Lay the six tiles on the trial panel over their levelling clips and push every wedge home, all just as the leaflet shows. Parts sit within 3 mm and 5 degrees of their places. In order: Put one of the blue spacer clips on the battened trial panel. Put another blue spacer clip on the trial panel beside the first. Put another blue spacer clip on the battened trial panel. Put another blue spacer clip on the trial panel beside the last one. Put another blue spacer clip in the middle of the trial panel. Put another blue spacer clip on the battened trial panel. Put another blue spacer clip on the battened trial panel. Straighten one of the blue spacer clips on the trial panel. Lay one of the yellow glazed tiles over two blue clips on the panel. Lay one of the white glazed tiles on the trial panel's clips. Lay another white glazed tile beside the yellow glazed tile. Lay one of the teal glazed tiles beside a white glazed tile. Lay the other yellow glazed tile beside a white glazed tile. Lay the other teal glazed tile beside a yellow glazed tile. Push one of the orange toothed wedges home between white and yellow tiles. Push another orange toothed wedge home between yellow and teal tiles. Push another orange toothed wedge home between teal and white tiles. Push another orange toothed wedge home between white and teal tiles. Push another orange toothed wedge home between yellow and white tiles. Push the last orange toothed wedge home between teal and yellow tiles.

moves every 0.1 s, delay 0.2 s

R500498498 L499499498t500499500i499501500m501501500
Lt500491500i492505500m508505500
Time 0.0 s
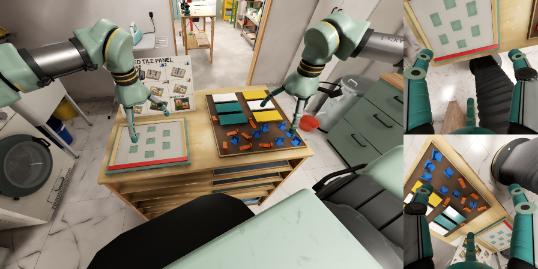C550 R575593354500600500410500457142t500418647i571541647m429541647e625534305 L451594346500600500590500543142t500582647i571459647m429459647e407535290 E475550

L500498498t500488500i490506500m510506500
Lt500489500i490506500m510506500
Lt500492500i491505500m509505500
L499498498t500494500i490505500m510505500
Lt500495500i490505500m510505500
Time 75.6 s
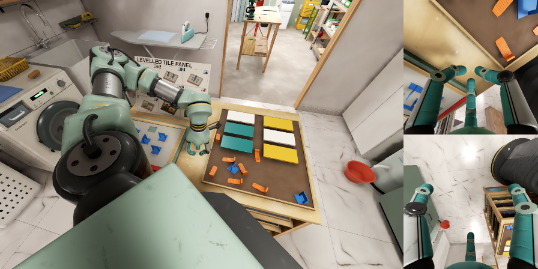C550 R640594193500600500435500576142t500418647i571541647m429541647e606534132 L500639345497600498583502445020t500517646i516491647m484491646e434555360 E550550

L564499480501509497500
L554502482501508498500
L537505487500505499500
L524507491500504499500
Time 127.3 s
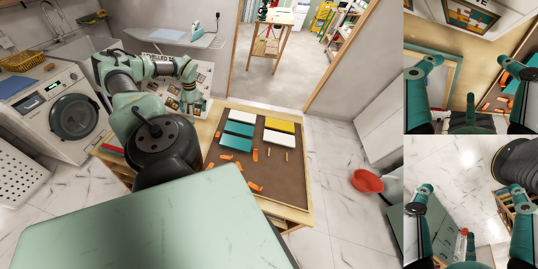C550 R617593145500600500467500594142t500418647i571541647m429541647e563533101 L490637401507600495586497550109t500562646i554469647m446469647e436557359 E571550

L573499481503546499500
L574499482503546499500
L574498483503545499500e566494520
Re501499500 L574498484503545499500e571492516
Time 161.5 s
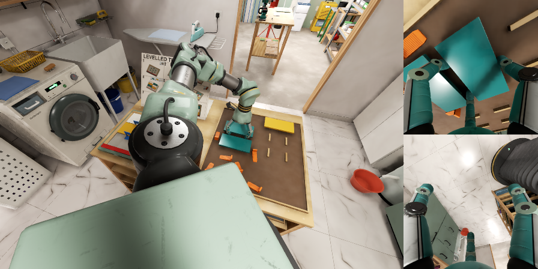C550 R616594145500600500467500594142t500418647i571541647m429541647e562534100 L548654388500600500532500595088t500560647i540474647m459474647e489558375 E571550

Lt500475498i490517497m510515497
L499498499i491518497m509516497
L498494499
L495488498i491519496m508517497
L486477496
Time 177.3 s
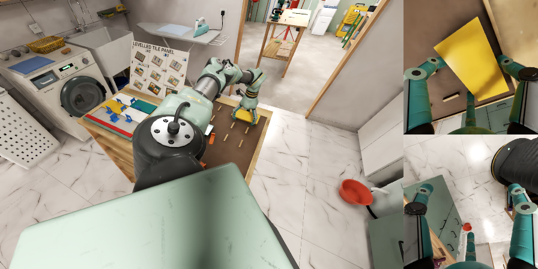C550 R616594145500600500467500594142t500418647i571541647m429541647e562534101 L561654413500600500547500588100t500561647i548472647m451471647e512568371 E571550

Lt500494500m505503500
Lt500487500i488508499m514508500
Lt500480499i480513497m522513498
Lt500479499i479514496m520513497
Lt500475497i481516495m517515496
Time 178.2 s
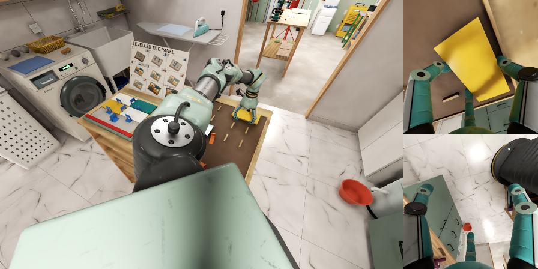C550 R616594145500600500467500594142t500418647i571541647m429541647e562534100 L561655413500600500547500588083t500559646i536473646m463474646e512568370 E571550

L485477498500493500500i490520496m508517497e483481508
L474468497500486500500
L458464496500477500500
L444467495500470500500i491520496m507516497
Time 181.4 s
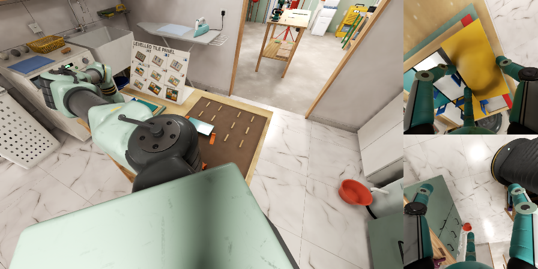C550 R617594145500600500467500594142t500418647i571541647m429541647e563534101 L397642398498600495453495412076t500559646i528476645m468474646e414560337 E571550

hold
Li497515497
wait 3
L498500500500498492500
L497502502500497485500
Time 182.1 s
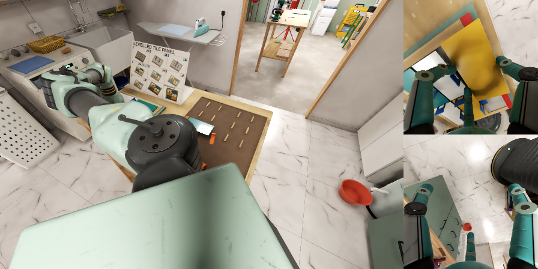C550 R617594145500600500467500594142t500418647i571541647m429541647e563534101 L396642399497600495454494411076t500559646i528476645m468474646e414560337 E571550

L498502502500497486500i498515497m507519496
L500502502
L499506500500500498500
L498512500
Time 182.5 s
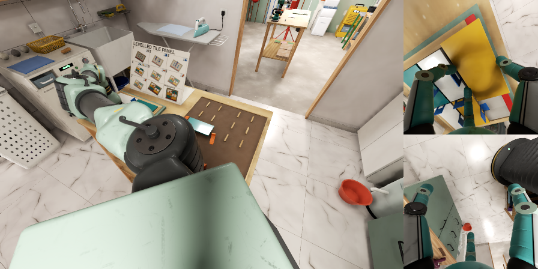C550 R617594145500600500467500594142t500418647i571541647m429541647e563534101 L396643399512599495457501410076t500559646i528477645m468474646e418564341 E571550

L498515500
L498513500i499514498m506520497
L498509500
L499506500t500480499i497509499m506514498
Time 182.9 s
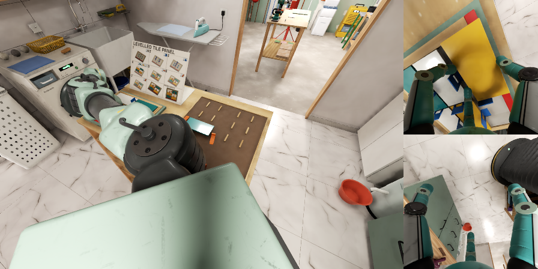C550 R617594146500600500467500594142t500418647i571541647m429541647e563534101 L396648400513599495457501410076t500559646i528477645m468474646e421569344 E571550

Lt500493500i500504499m502505499
Lt500501500i501500500m499500500
Lt500502500i502499500m498499500
Lt500503500i504498500m497499500
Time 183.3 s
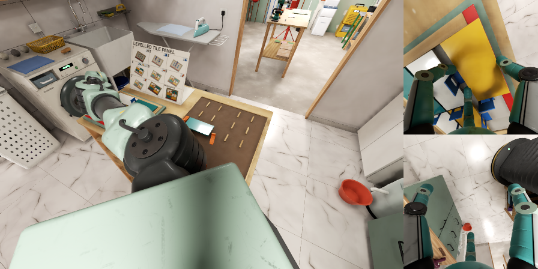C550 R617594145500600500467500594142t500418647i571541647m429541647e563534101 L395651400512599495456501410077t500560646i528477645m468473646e424572346 E571550

Lt500504500i504497500m496499500
Lt500509500i518493501m482494500
Lt500507500i522492501m481495500
Lt500502500i519495501m485497500
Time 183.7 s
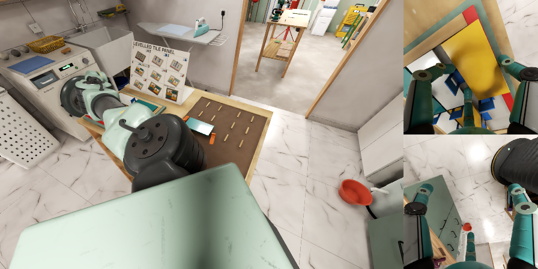C550 R617594146500600500467500594142t500418647i571541647m429541647e563534101 L395651400512599495456501410083t500563646i531475645m465472646e424572346 E571550

Lt500496500i511498500m490499500
Lt500493500m492500500
hold
Lm494500500
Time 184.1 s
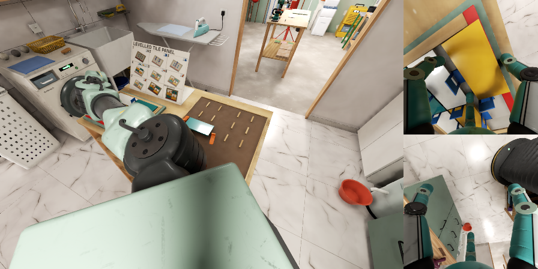C550 R617594146500600500467500594142t500418647i571541647m429541647e563534101 L395650400512599495456501410110t500567646i552469646m448468646e423571346 E571550

Li501500500
Lm496500500
L499500497501500502500
L500499496504500505500m497501500
L501497495507501507500m498500500
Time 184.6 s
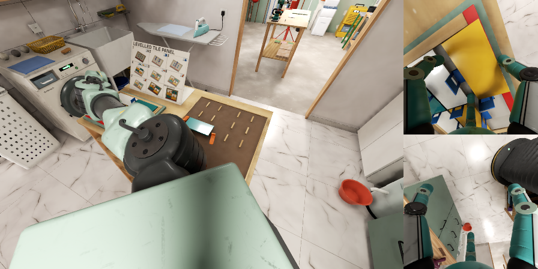C550 R617594146500600500467500594142t500418647i571541647m429541647e563534101 L395650400512599496456501410110t500563646i554469646m444468646e423571346 E571550

L502495496508501507500m502500500
L503494499508501504500m504500500
L503494503507500500500
L505495508
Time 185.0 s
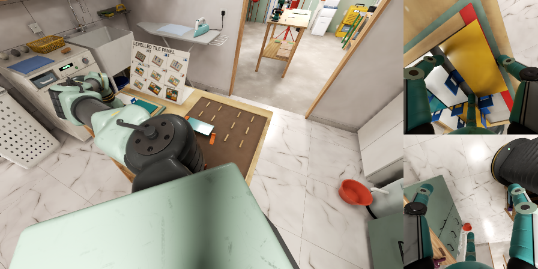C550 R617594145500600500467500594142t500418647i571541647m429541647e563534101 L396650399504600502455504411111t500563646i554469646m442469646e414567335 E571550

L506498511
L506499511
L504500509
L502499506t500499501
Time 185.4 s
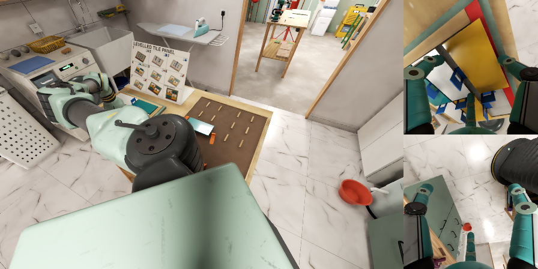C550 R617594146500600500467500594142t500418647i571541647m429541647e563534101 L397648401504600508455509411109t500563646i554469646m445469646e412566334 E571550

L502499504
hold
hold
hold
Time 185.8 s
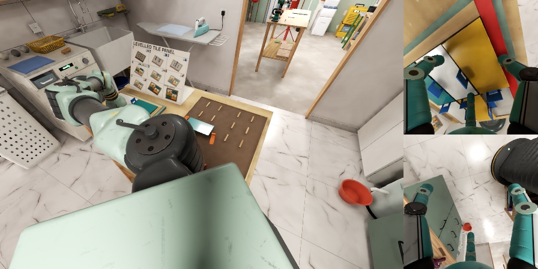C550 R617594146500600500467500594142t500418647i571541647m429541647e563534101 L398648404504600508455509411110t500564647i554469646m445469646e414566336 E571550

Lt500497500
hold
hold
hold
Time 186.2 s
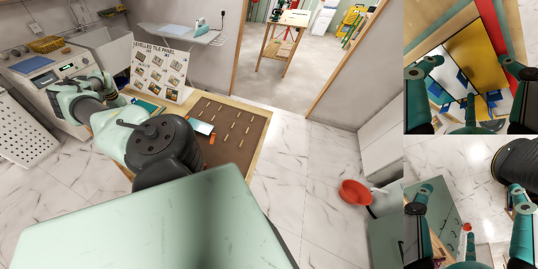C550 R617594146500600500467500594142t500418647i571541647m429541647e563534101 L398648405504600508455509411110t500563647i554469646m445469646e414566336 E571550

L500499500t500501500
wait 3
L499496498
L499493498
L499492498
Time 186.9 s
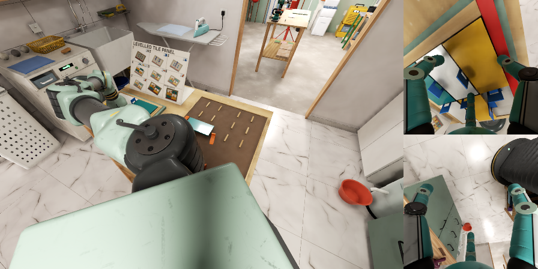C550 R617594146500600500467500594142t500418647i571541647m429541647e563534101 L399649405504600508455509411109t500562647i554469646m445469646e414566336 E571550

L499491498
L499487499
L499483499
L500480500
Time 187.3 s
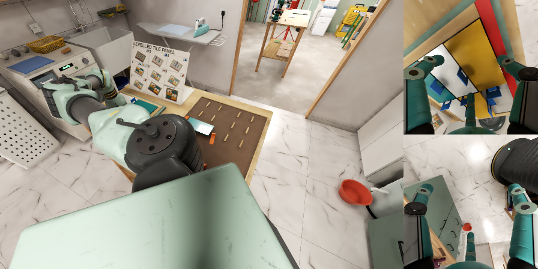C550 R617594146500600500467500594142t500418647i571541647m429541647e563534101 L398646404504600508455509411109t500562647i554469646m445469646e414565335 E571550

L500480499
L500484499
L499489499
L500494500
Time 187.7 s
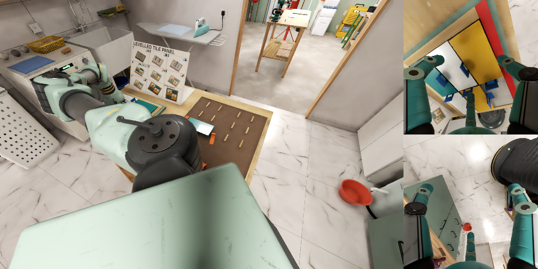C550 R617594146500600500467500594142t500418647i571541647m429541647e563534101 L398640404504600508455509411109t500562647i554469646m445469646e412560335 E571550

hold
hold
hold
hold
B495503500
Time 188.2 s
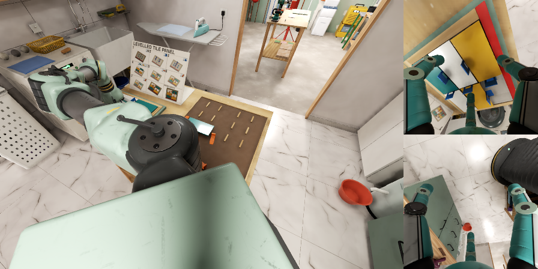C550 R617594146500600500467500594142t500418647i571541647m429541647e563534101 L398637404504600508455509411109t500562647i554469646m445469646e412558334 E571550

B486509500
B476516501
B467523501
L492504501500500499500 B458528501
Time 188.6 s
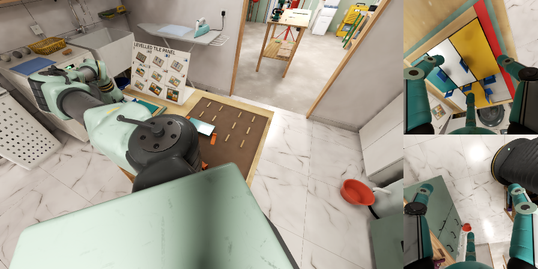C550 R616595146499600500467500594142t500418647i571541647m429541647e562534101 L397636404503600508455509411109t500562647i554469646m445469646e410558335 E571550

L495503502 B451533501
B446536501
B444538501
B443538501
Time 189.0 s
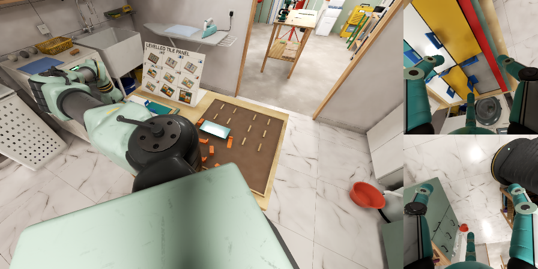C550 R616594146500600500467500594142t500418647i571541647m429541647e565534100 L398638404504600509455510411109t500562647i554469646m445469646e415559333 E571550

B444537501
B446535501
B451533501
B457529501
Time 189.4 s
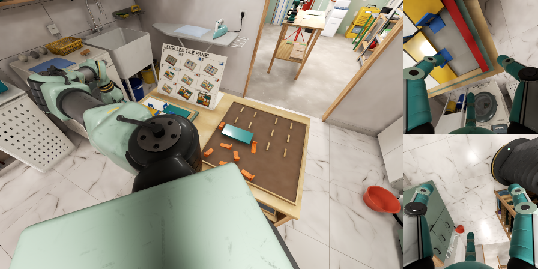C550 R617594145500600500467500594142t500418647i571541647m429541647e567534100 L399638404504600508455509411109t500562647i554469646m445469646e415558333 E571550

B465523501
B474517501
B485510500
hold
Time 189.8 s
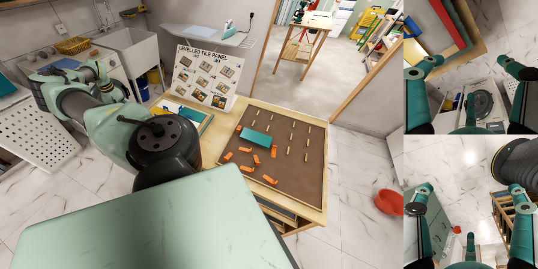C550 R618593145500600500467500594142t500418647i571541647m429541647e567534100 L399638404505600508455510411109t500562647i554469646m445469646e415558333 E571550

hold
hold
hold
hold
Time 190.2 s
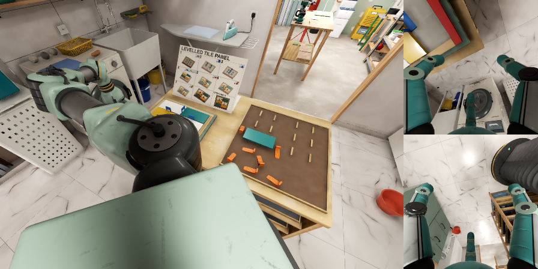C550 R618594145500600500467500594142t500418647i571541647m429541647e564534101 L399637404504600508455509411109t500562647i554469646m445469646e412558333 E571550

hold
hold
hold
hold
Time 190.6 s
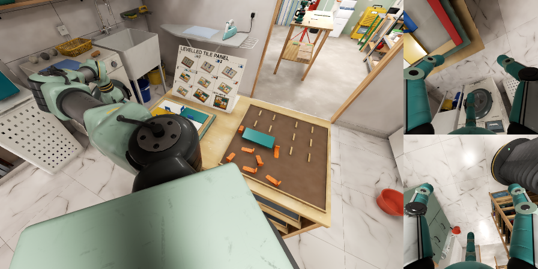C550 R617594146500600500467500594142t500418647i571541647m429541647e563534101 L398638404504600508455509411109t500562647i554469646m445469646e412558334 E571550

hold
hold
L505499498500503500500
L512499497500507501500
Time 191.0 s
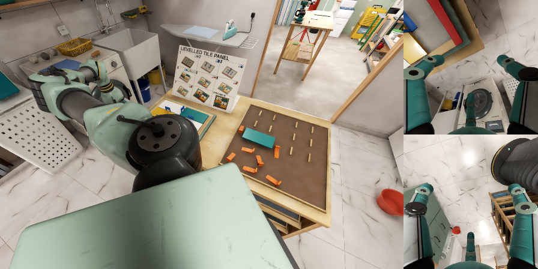C550 R617594146500600500467500594142t500418647i571541647m429541647e563534101 L398637404504600508455509411109t500562647i554469646m445469646e411558334 E571550

L526499495500514501500
L540499493500521502500
L555499490501529502500
L565499488501534503500
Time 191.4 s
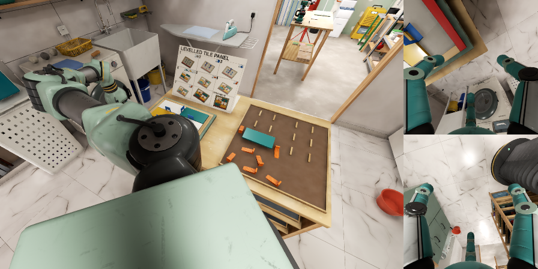C550 R617594145500600500467500594142t500418647i571541647m429541647e563534101 L405638403504600508445509417109t500562647i554469646m445469646e411557333 E571550

L571498487500537503500e502488504
L573499487500538503500e506491509
L574499487500539502500e510493515
L573499487500539502500e514492520
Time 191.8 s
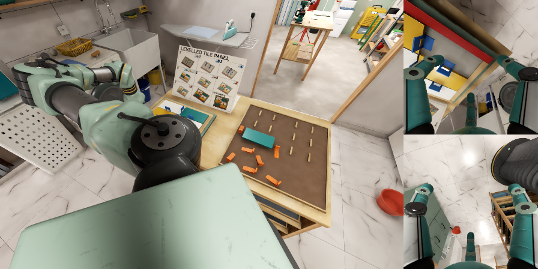C550 R617594146500600500467500594142t500418647i571541647m429541647e563534101 L428637399503600507415506447109t500562647i554469646m445469646e410552332 E571550

L573499487500539502500e519492526
L573499487500539503500e524492530
L573499487499539502500e528494533
L573500486499539502500e534498536
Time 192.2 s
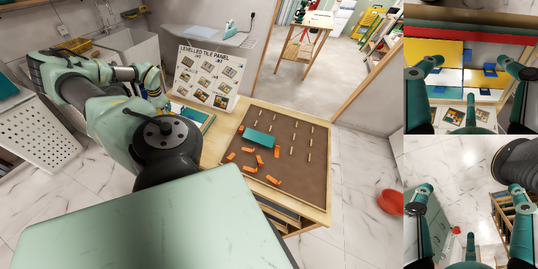C550 R617594146500600500467500594142t500418647i571541647m429541647e563534101 L455637395503600506400503494109t500562647i554469646m445469646e415549339 E571550

L573498487499539502500e537500536
L572499486500538502500
L572499487500538502500
L572499486500538502500
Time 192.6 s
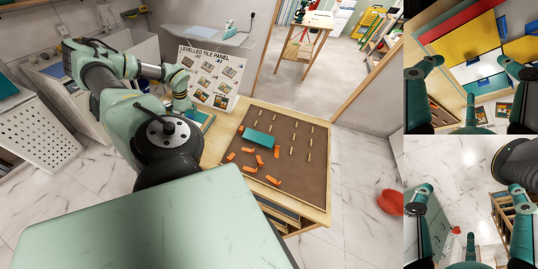C550 R617594145500600500467500594142t500418647i571541647m429541647e563533101 L482637390502600504410500543109t500562647i554469646m445469646e426547352 E571550

L573499486499539501500
L573499486499539501500
L573499487499539501500
L573499487500539501500
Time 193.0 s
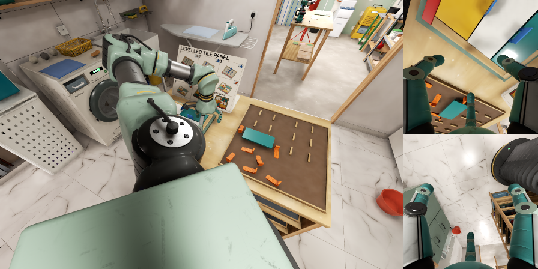C550 R617594145500600500467500594142t500418647i571541647m429541647e563534101 L509637385501600503441498581109t500562647i554469646m445469646e444549364 E571550

L572499487500539501500
L572499487500538501500e568513514
L572500487499538501500e571510509
L570503487499537500500
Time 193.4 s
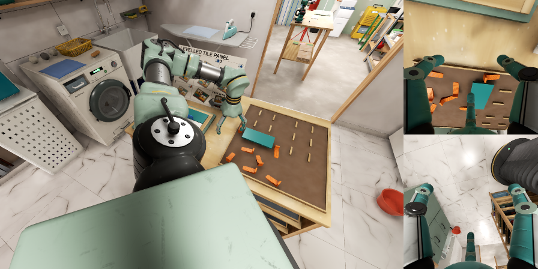C550 R617594145500600500467500594142t500418647i571541647m429541647e562534101 L536638381500600502487498599109t500562647i554469646m445469646e466555373 E571550

L562510488499534500500
L552517490500528500500
L537518493500520500500
L523514495500513499500
